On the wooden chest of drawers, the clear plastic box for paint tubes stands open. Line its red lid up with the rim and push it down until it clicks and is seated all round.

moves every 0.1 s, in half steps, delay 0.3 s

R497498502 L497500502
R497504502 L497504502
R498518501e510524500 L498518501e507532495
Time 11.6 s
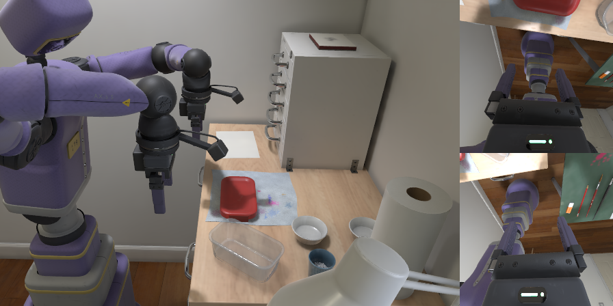C532 R474600373500600500500500400068e424543348 L483609445500600500500500400068e456573493

R498536501e510544497 L498536501e511558495
R498546501e512552496 L498548501e509566496
R498550501e512548496 L498550501e509562499
R497544502e510544497 L497544502e509554499
R495536503e507542500 L497538502e508550497
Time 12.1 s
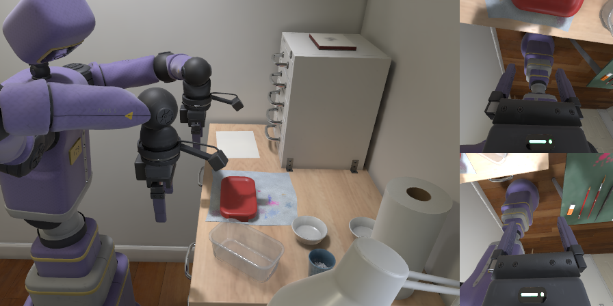C532 R474608373500600500500500400068e425551347 L483617445499600500500500400068e458583493

R494528502e506540501 L497528502e509548496
R496518501e504532502 L497516502e508536494
L496504501
R497498502
hold
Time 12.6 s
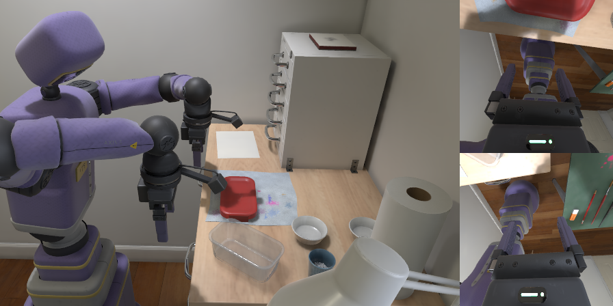C532 R474617373500600500500500400068e425562346 L483626445500600500500500400068e460596493

hold
hold
R487486495 L522514517494500499460e493500515
R472472485 L546530534487500499500e489498525
R463462479 L565540547483500500500e489504525
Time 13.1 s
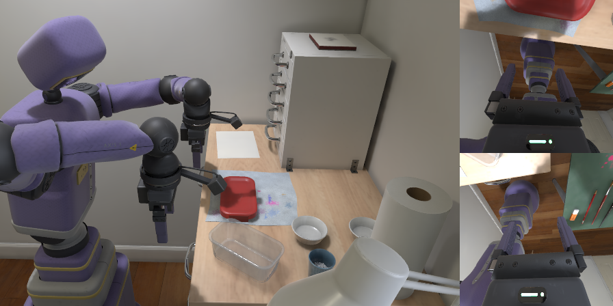C532 R474617373500600500500500400068e425562346 L483626445500600500500500400068e460596493

R458458476 L580546554480500499500
R457456474 L583550554479500498500
R457456474 L575550550479500498500
R462460478 L554544538483500497500
R468468483 L533534526488500496500
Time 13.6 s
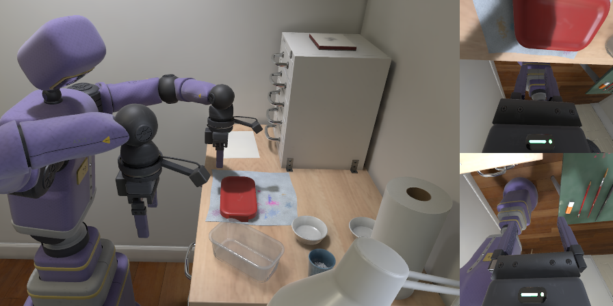C532 R465607367500600500500500400068e415564341 L502637456499599484500484401028e458599498

R480482489 L516518513493500497500
L502506503
hold
hold
L497498502
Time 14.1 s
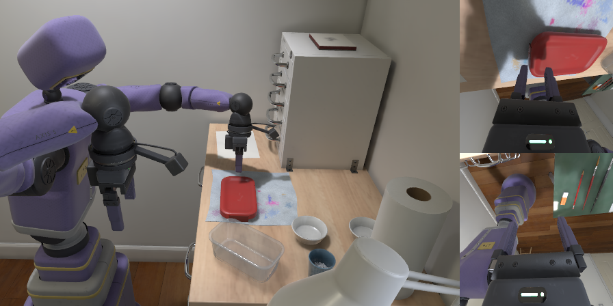C532 R459601363500600500500500400068e409566339 L510645462500597474499474403028e458603496

hold
R494498502
hold
R495498503
hold
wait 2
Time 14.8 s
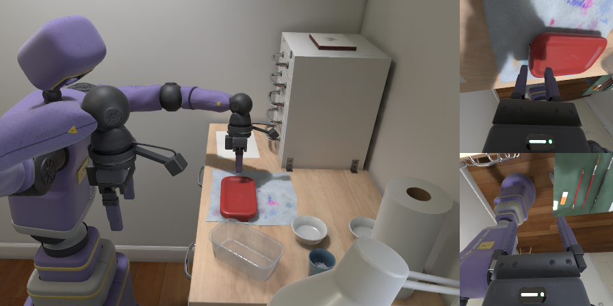C532 R459601363500600500500500400068e409566339 L510645462500597474499474403028e458603496

L497520500
L497538500
L497534502
L497524502
hold
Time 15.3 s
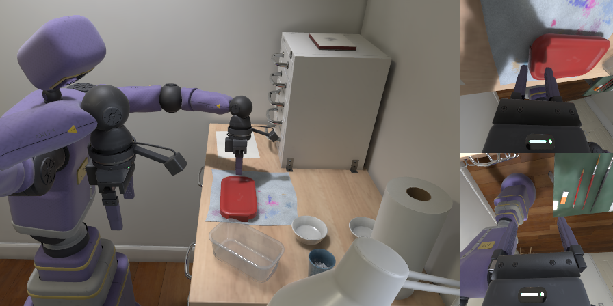C532 R459601363500600500500500400068e409566339 L511649461500597474500474403028e458605495

L496502501
L496498501498500501472
hold
hold
hold
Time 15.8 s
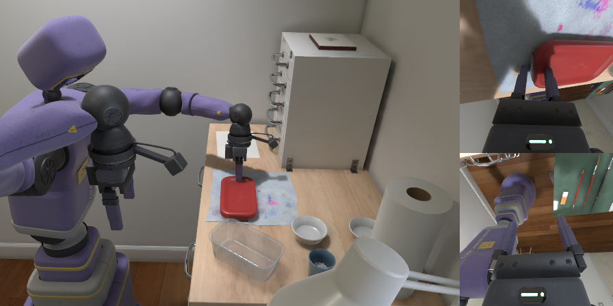C532 R459601363500600500500500400068e409566339 L511652462500597474500474403028e458607495

hold
L496496501
L496488501
L497474502
L497462502
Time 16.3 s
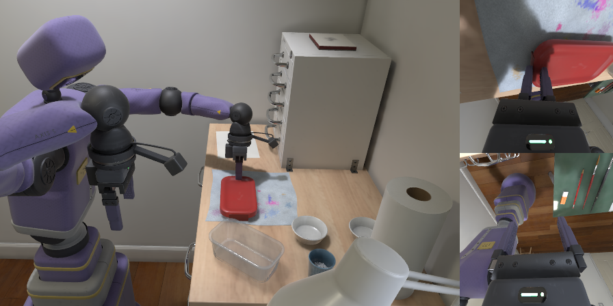C532 R459601363500600500500500400068e409565339 L511652462499597474500474403012e458606495

L496454501
L496456501
L496472501
hold
hold
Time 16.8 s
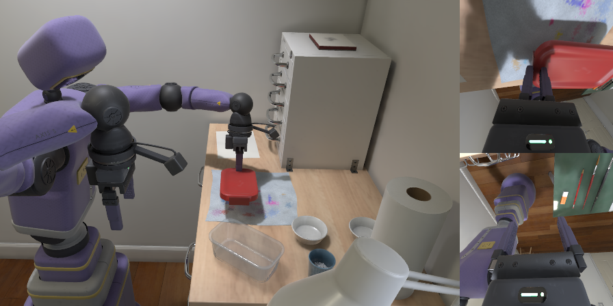C532 R459601363500600500500500400068e409566339 L511642462500597474500474403011e458602496

hold
hold
hold
L494498502
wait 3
L493480490500494500500
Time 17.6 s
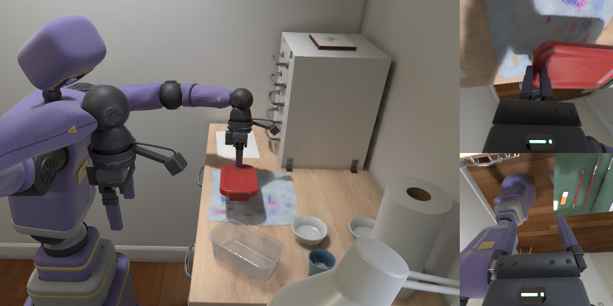C532 R459601363500600500500500400068e409566339 L510641462500597474500474403011e458602496

L487464475500484500500
L479466446501472502500
L474476422501462504500
L472486409499456506500
L473492406499454508500
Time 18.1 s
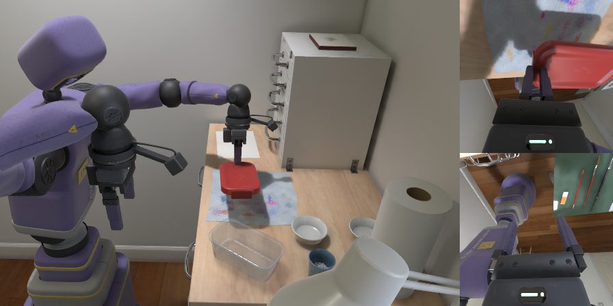C532 R459601363500600500500500400068e409566339 L508636455502597475512475404011e459599495

L475496405497456510500
L476498404497458510500
L476498404496458508500
L477500406496458505500
L481500411496460505500
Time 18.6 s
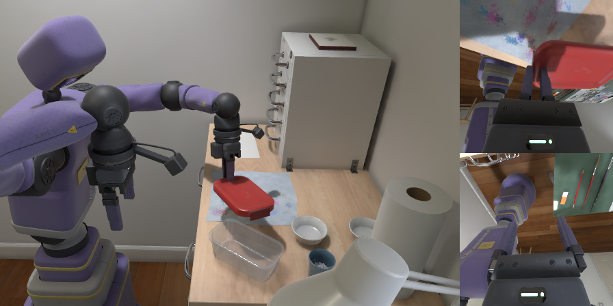C532 R459601363500600500500500400068e409565339 L502634430505597476551477417011e463598483

L484498418495464503500
L487498436497472502500
L492498457498482501500
L495498479499490498500
hold
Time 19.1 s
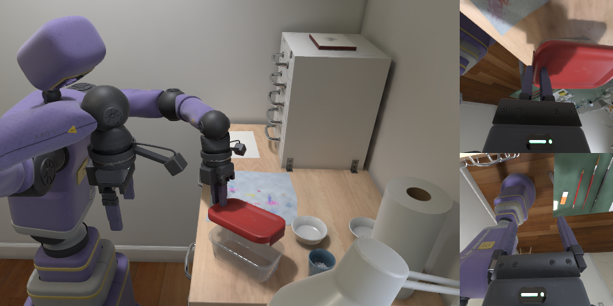C532 R459601363500600500500500400068e409565339 L498634406509597477577479440011e464597465

hold
hold
L497500502
hold
L495506503
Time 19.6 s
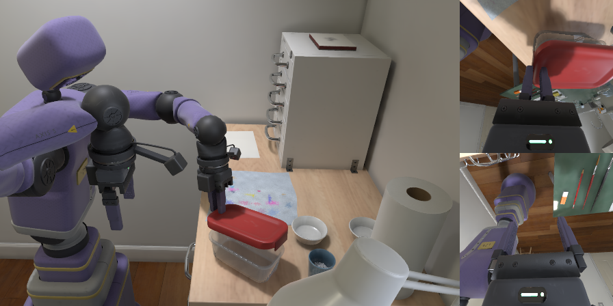C532 R459601363500600500500500400068e409565339 L497634403510597477580478444011e464596463

L493518505501500502500
L493524505
L495522503
L500516500
L507506495
L510498493503500505500
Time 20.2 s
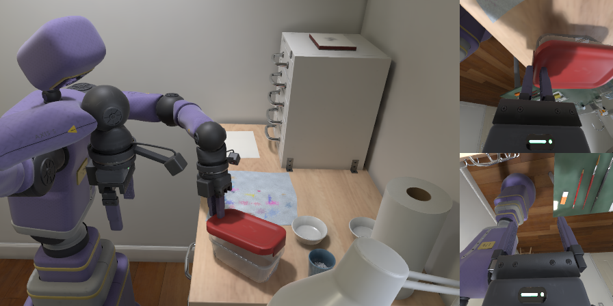C532 R459601363500600500500500400068e409565339 L497639404509597477580479444011e464599463

L508498494512500516500
L500498493513500518500
L489498488
L486500490507500495500
L488504496514500488500
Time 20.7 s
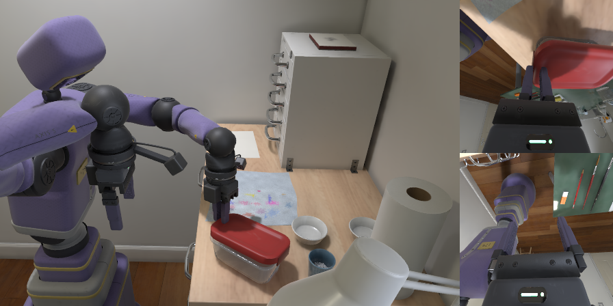C532 R459601363500600500500500400068e409565339 L499640401500599484581491443011e461598451

L492506499518500487500
L493506500513500491500
L494504502
hold
hold
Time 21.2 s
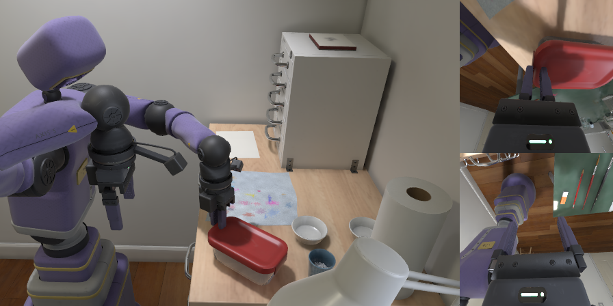C532 R459601363500600500500500400068e409565339 L498641399507600495581491442011e460597446

hold
L496500505500500500513
hold
hold
hold
L495498503
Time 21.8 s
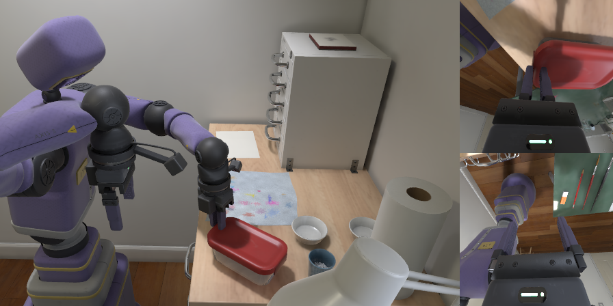C532 R459601363500600500500500400068e409565339 L498641399507600495581491442018e460597446

L495484503
L497470502499500498476
L503476498497500495500
L509490491493500490500
L518496484488500486500
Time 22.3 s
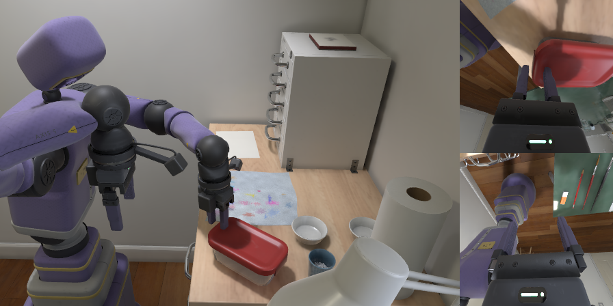C532 R459601363500600500500500400068e409565339 L498638399508600495581491442020e460595446

L527498479484500482500
L529496475482502478500
L529496472479502478500
L531496471478500476500
L532498472478500476500
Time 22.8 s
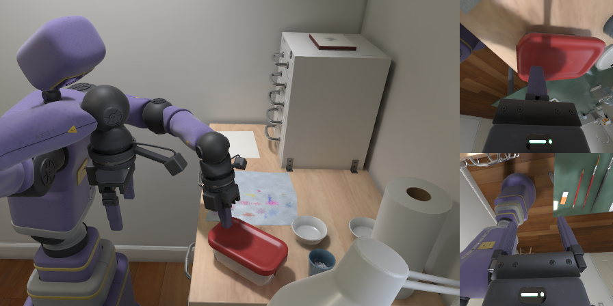C532 R459601363500600500500500400068e409565339 L505637393521596484578473443000e459595446

L527502476482500478500
L519506482484500482500
L510510490488500486500
L503512498490500490500
L498514501
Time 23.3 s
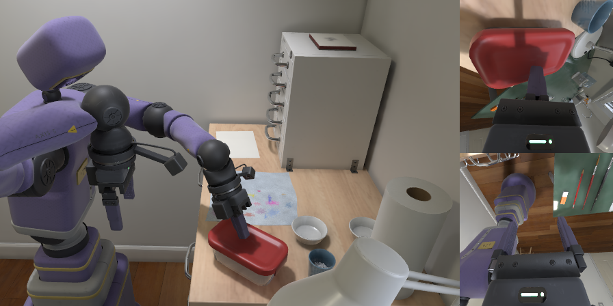C532 R459601363500600500500500400068e409565339 L513637385539586468570449450000e459598445

L495516503
L495516503
L495520503
L495522503
L495524503
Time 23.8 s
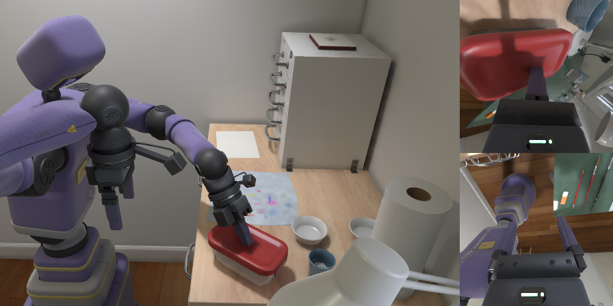C532 R458601363500600500500500400068e409565339 L514640385543582464567443453000e460601447

hold
hold
L493502505
L488484511502500503540
L467468526501500502540
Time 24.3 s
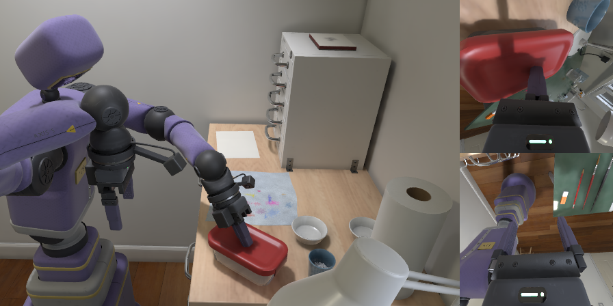C532 R459601363500600500500500400068e410565339 L514641385544582463567443453000e460601447

L442458543500500500540
L428460554500500500540
L429466553501500502540
L444472545501500502532
L455478534
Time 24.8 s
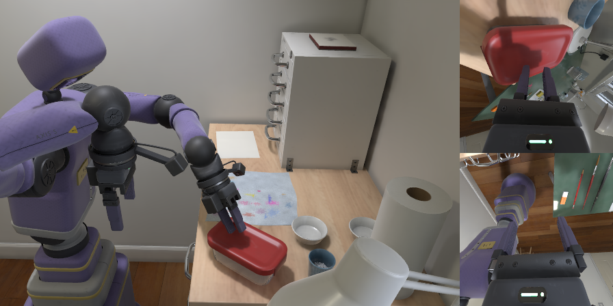C532 R459601363500600500500500400068e409565339 L504633392544582464567443453036e464596463

L475488520
L490496507
L497498502
hold
hold
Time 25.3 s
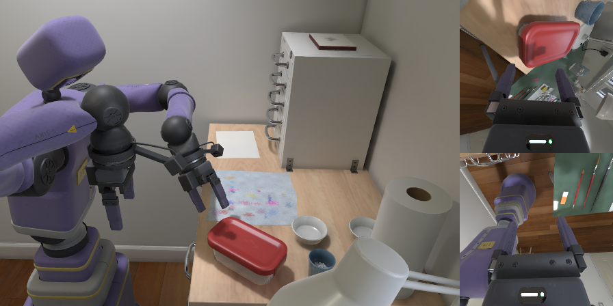C532 R459601363500600500500500400068e409565339 L495629399543583464568444452068e464593472

hold
L498498504
hold
hold
hold
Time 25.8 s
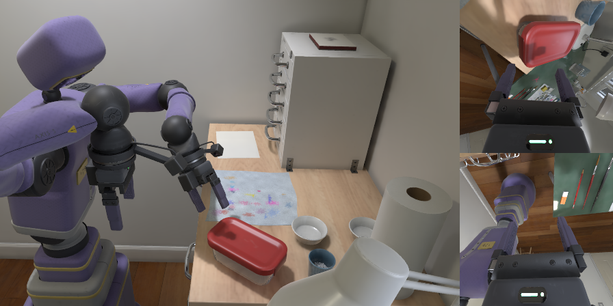C532 R459601363500600500500500400068e409565339 L495629399543583464568444452068e464593472

hold
hold
hold
hold
hold
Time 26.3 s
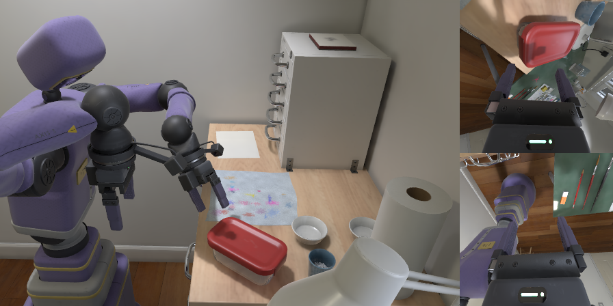C532 R459601363500600500500500400068e409565339 L495629399543583464568444452068e464593472

done
